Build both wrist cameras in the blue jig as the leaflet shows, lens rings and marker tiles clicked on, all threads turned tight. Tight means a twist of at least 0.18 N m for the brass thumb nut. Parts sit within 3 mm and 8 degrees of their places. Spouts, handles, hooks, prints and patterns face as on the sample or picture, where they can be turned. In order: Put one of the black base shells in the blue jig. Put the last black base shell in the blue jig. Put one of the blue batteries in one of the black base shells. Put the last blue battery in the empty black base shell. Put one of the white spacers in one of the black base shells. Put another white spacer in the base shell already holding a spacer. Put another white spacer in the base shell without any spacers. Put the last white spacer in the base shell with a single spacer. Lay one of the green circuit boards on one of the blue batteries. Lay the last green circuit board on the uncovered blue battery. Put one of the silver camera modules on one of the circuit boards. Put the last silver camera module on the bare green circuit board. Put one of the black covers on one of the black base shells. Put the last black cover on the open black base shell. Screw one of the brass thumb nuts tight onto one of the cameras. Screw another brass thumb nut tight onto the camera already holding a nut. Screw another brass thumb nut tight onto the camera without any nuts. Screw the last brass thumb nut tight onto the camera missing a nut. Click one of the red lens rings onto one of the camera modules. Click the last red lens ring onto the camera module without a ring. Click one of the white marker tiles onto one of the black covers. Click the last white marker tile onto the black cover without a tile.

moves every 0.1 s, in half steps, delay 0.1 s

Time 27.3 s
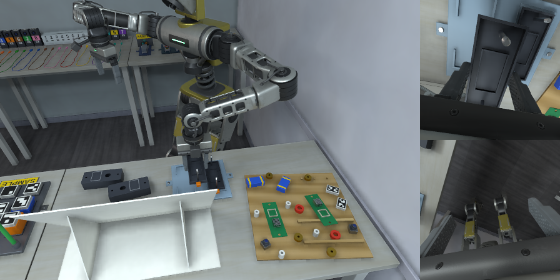C539 R399617491500600500425500567110e365574554 L480669421500600500599500514058e551597436

L453560517
L475572508
L490560503
L496536502
L500514500
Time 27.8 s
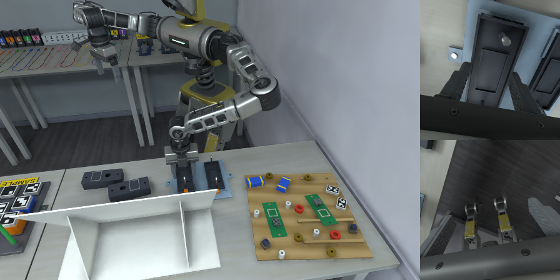C539 R399617491500600500425500567110e365574554 L471684424500600500599500515058e538602431

hold
hold
hold
L501504502
L502508504
L502510504
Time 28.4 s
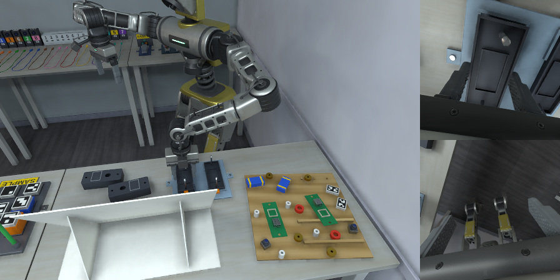C539 R399617491500600500425500567110e365574554 L471686424500600500599500515058e538603431

L501510502
L500510500
L500510500
L500510500
L500510500
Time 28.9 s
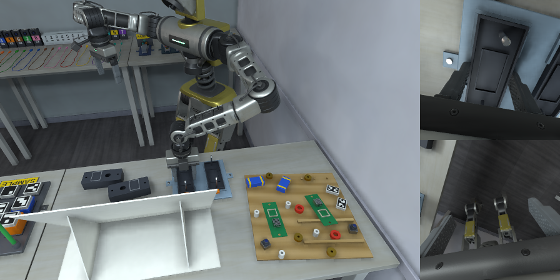C539 R399617491500600500425500567110e365574554 L471689425500600500599500515058e537604431

hold
hold
hold
L500504500500500500510
hold
hold
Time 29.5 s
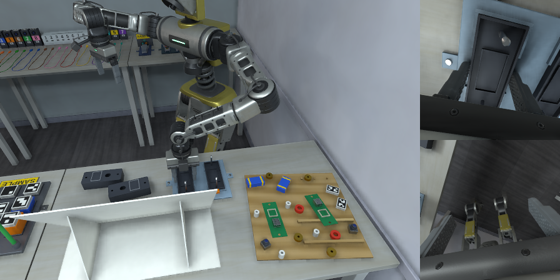C539 R399617491500600500425500567110e365574554 L471689425500600500599500515068e537605430

hold
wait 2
L500492500
L500480500
L504462500500498500500
L513442500500492500500
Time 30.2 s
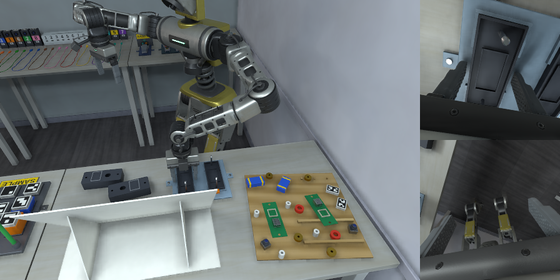C539 R399617491500600500425500567110e365574554 L471688425500600500599500515068e537604431

L532436497500478500473
L558448496500458500500
L584466494500440500500
L606480492500426500500
L618490490502416499500
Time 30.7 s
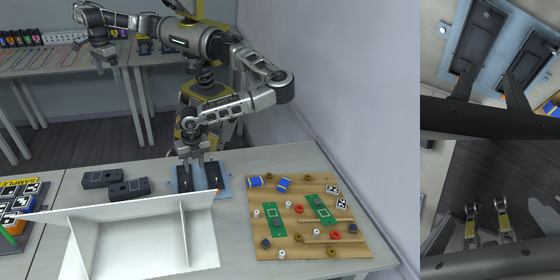C539 R399617491500600500425500567110e365574554 L483674424500600499590500543041e552599436

L623492490502412499500
L623492490500412500500
L623494492500412500500
Re500498500 L616496491502416499500e560494580
L603502491502426499500
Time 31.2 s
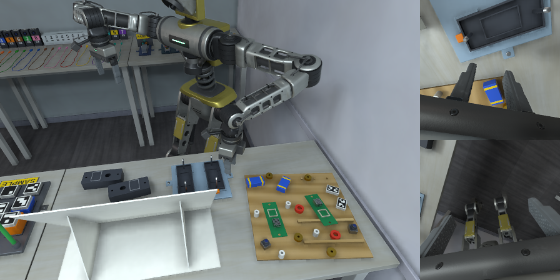C539 R399617491500600500425500567110e365574554 L516672421500600500531500595041e576596457

L581518493500442500500
L558536496499460498500
L532540497499476498500
L513534498500490500500
L502520499
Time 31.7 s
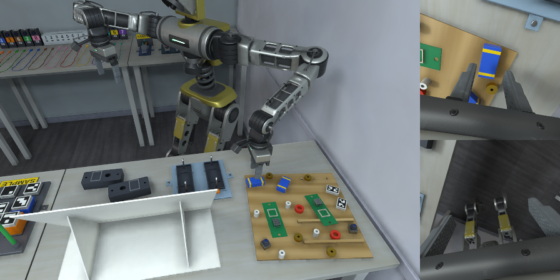C539 R399617491500600500425500567110e365574554 L535677420500600500483500598041e582595467

L500508500
hold
hold
L500508500
L500518500
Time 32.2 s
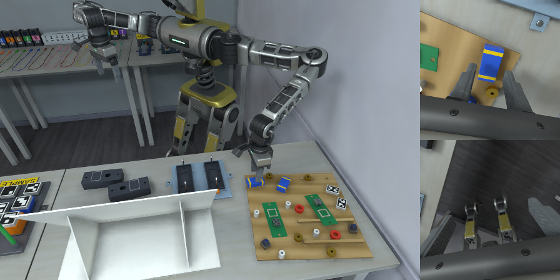C539 R399617491500600500425500567110e365574554 L536680420500600500482500598041e582595467

L500526500500498500500
L500530500
L500526500
L500518500
L498510501
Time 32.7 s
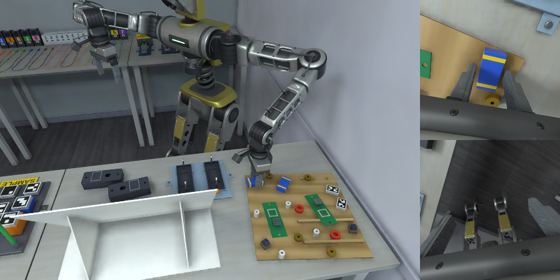C539 R399617491500600500425500567110e365574554 L536687420500600500481500598041e580595464

L500502500500500500477
hold
L500500500
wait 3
L499498498
L499490498
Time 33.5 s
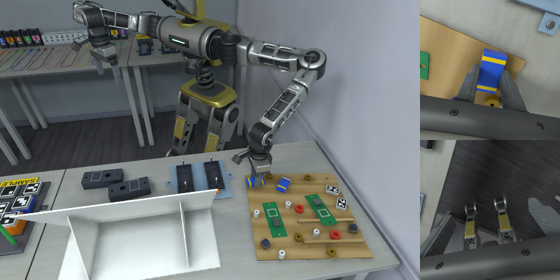C539 R399617491500600500425500567110e365574554 L536688420500600500481500598031e580595463

L497476499
L492452502500496500500e513502518
L481434503500486500500e512504519
L457436504500470500500e499504498
L429448506500452500500e484504472
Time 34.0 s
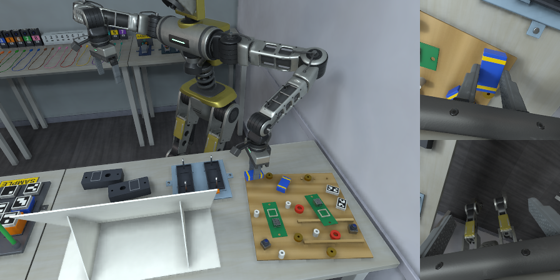C539 R399617491500600500425500567110e365574554 L533677420500600500474500596031e582596466

L403466506502434499500e465506444
L384482509502420499500
L373490510500414500500
L371494511500412500500
L371492511501410502500
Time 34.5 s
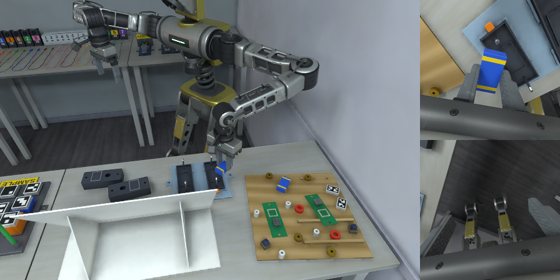C539 R399617491500600500425500567110e365574554 L504670422501600500419500559031e570597451

L375494509499412503500
L388506509498422501500
L408520508500434500500e413506456
L437542504501454502500e435508472
L462556501499472503500
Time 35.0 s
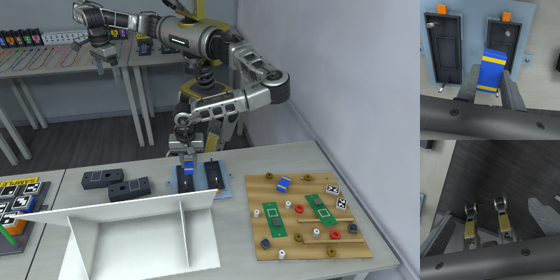C539 R399617491500600500425500567110e365574554 L474672424501600500400501493031e545599433

L485550501
L497532499500496500500
L500514500
hold
hold
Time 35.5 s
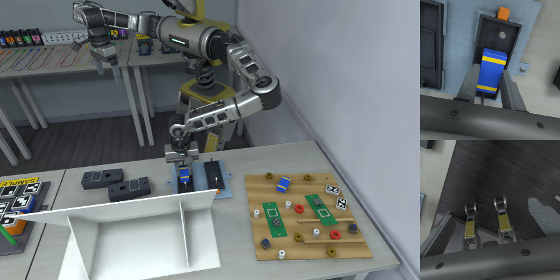C539 R399617491500600500425500567110e365574554 L471682425500600500401500485031e538602431

L502508499498500501500
L500516500
L500516500498500501500
L500510500
L500508500
L500508500
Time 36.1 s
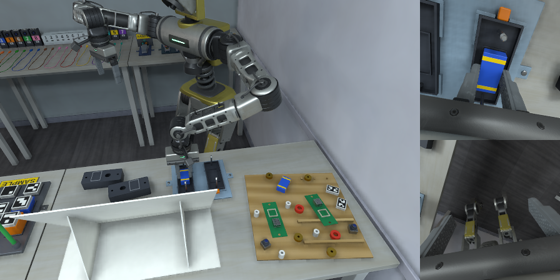C539 R399617491500600500425500567110e365574554 L471685425500600499401499485031e538603431

L500508500
L500506500
L500504500
hold
hold
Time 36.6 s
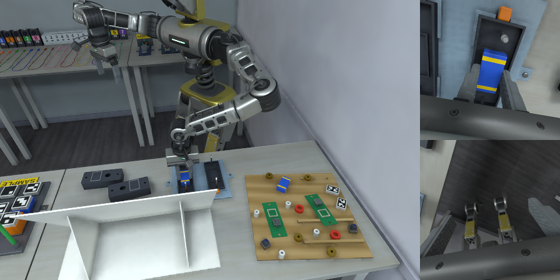C539 R399617491500600500425500567110e365574554 L471686424500600499401499485031e538604431

L500504500499500498510
hold
L500502500
hold
hold
hold
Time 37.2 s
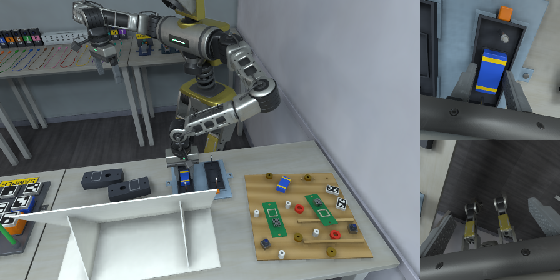C539 R399617491500600500425500567110e365574554 L471687425500600499401500485041e537604431

L500494500
L500482500
L509470500501502502500
L521462498500506500500
L549466496500512500500
L581476493500518500500
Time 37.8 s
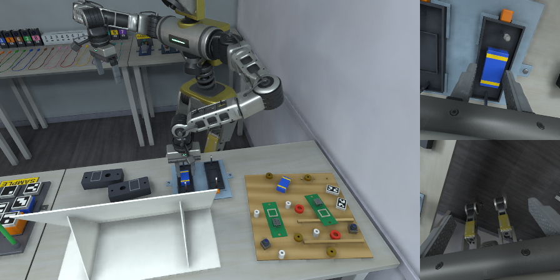C539 R399617491500600500425500567110e365574554 L473681424500600499401500487041e541602432

L606488489500524500500
L617494488500526500500
L622498488502528499500
L624500489501528497500
L624498489499528498500
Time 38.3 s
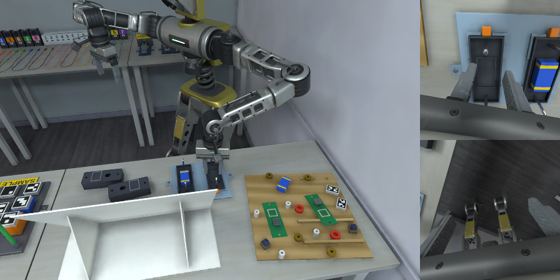C539 R399617491500600500425500567110e365574554 L501677422499600499400499508041e565598445

L622498488500528500500e565488577
L623498487502528499500e555492575
L623498487501528497500e547494572
L622498488499528498500e536494567
L620500489500528500500e527492558
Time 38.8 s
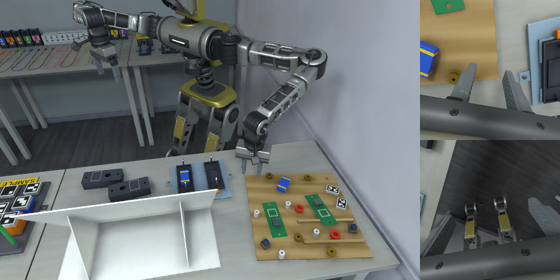C539 R399617491500600500425500567110e365574554 L534677419500600500406500533041e582595466

L606504489502526499500e519496542
L585508491502522499500
L557512494499514498500
L530516498499508498500
L511514499
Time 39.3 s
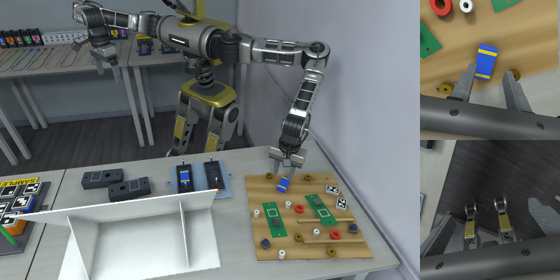C539 R399617491500600500425500567110e365573554 L560678416500600500414500552041e586594477

hold
hold
hold
hold
L500508500
L500518500
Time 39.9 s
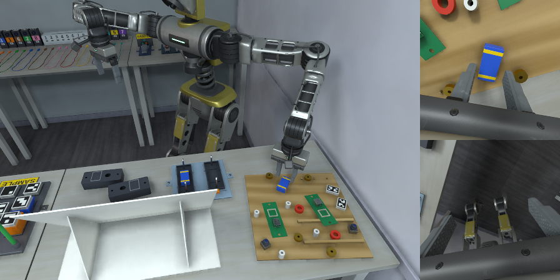C539 R399617491500600500425500567110e365573554 L561680416500600500415500553041e586594476

L500528500
L499532498
L502526499
L500518500
hold
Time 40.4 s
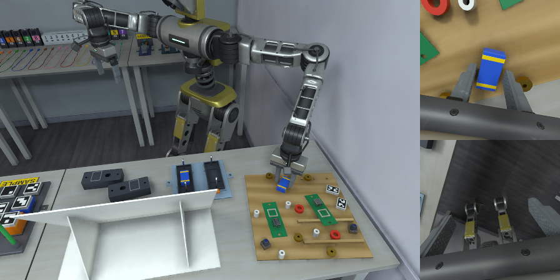C539 R399617491500600500425500567110e365573554 L561687416500600500415500553041e585595473

L500502500500500500478
hold
hold
hold
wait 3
L500490500
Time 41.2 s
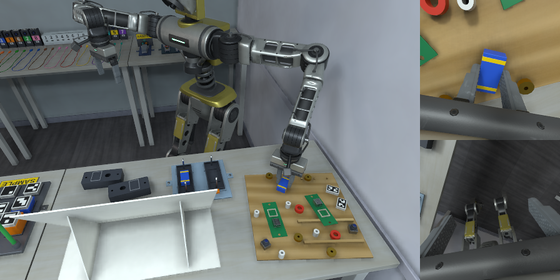C539 R399617491500600500425500567110e365573554 L561688416500600500415500553031e585595473

L496480502500498500500
L480472505500494500500
L457468508500486500500
L427474514500476500500e496502491
L401482521500468500500e490508476
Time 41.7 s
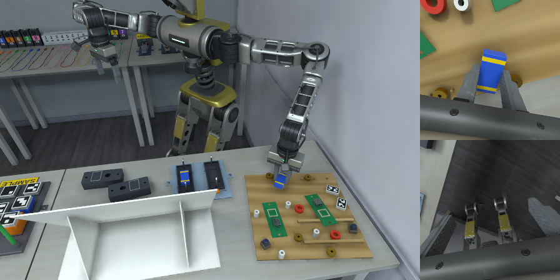C539 R399617491500600500425500567110e365573554 L557682417500600500412500548031e585594474

L386488521500464500500e482510460
L379492522501462502500e473508446
L378496525501460502500e464510437
L380494524500460500500
L382494523500460500500
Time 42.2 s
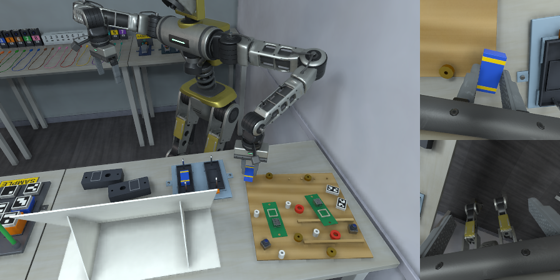C539 R399617491500600500425500567110e365574554 L527679423500600500402500518031e580596463

L388496522501462502500
L409502519501468502500
L431508514501476502500
L462514508498486501500
L484516504
